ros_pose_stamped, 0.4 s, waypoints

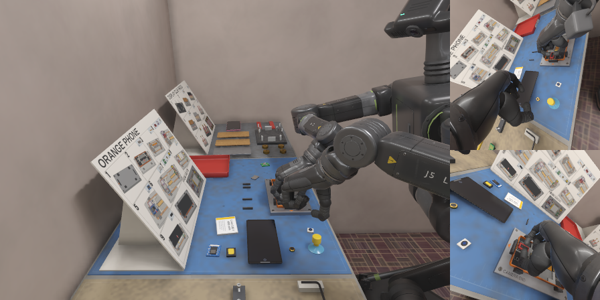R 424 147 20, 9 6 -99, 98 18 10, 3, tips 18 34 106, 18 58 108, 6 44 63, -10 42 56, -22 42 51. L 379 332 106, 0 0 -100, -84 55 0, 14, tips 17 -26 106, 17 -67 108, 6 -44 74, -10 -40 66, -21 -39 59. Base. Camera 399 875 470, 25 -90 -37, -97 -25 -5
right_pose: {position: {x: 0.4242, y: 0.1469, z: 0.0200}, orientation: {x: 0.638, y: 0.769, z: 0.051, w: 0.018}}
right_gripper: {position: 0.0028}
right_thumb: {thumb_x: 0.0175, thumb_y: 0.0336, thumb_z: 0.1062}
right_index: {index_x: 0.0182, index_y: 0.0585, index_z: 0.1083}
right_middle: {middle_x: 0.0064, middle_y: 0.0444, middle_z: 0.0632}
right_ring: {ring_x: -0.0097, ring_y: 0.0420, ring_z: 0.0561}
right_little: {little_x: -0.0218, little_y: 0.0415, little_z: 0.0514}
left_pose: {position: {x: 0.3787, y: 0.3324, z: 0.1064}, orientation: {x: -0.475, y: 0.880, z: -0.002, w: 0.001}}
left_gripper: {position: 0.0144}
left_thumb: {thumb_x: 0.0171, thumb_y: -0.0261, thumb_z: 0.1065}
left_index: {index_x: 0.0172, index_y: -0.0671, index_z: 0.1079}
left_middle: {middle_x: 0.0065, middle_y: -0.0438, middle_z: 0.0742}
left_ring: {ring_x: -0.0097, ring_y: -0.0402, ring_z: 0.0659}
left_little: {little_x: -0.0210, little_y: -0.0394, little_z: 0.0593}
base: {forward: 0.0000, left: 0.0000, turn_left: 0.000}

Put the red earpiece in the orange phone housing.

right_pose: {position: {x: 0.4235, y: 0.1487, z: 0.0187}, orientation: {x: 0.637, y: 0.769, z: 0.051, w: 0.018}}
right_gripper: {position: 0.0000}
right_thumb: {thumb_x: 0.0178, thumb_y: 0.0394, thumb_z: 0.1036}
right_index: {index_x: 0.0193, index_y: 0.0520, index_z: 0.1049}
right_middle: {middle_x: 0.0064, middle_y: 0.0444, middle_z: 0.0631}
right_ring: {ring_x: -0.0098, ring_y: 0.0421, ring_z: 0.0558}
right_little: {little_x: -0.0215, little_y: 0.0416, little_z: 0.0516}
left_pose: {position: {x: 0.3787, y: 0.3326, z: 0.1063}, orientation: {x: -0.475, y: 0.880, z: -0.002, w: 0.001}}
left_gripper: {position: 0.0146}
left_thumb: {thumb_x: 0.0171, thumb_y: -0.0259, thumb_z: 0.1065}
left_index: {index_x: 0.0171, index_y: -0.0672, index_z: 0.1078}
left_middle: {middle_x: 0.0065, middle_y: -0.0432, middle_z: 0.0739}
left_ring: {ring_x: -0.0097, ring_y: -0.0403, ring_z: 0.0652}
left_little: {little_x: -0.0216, little_y: -0.0394, little_z: 0.0585}
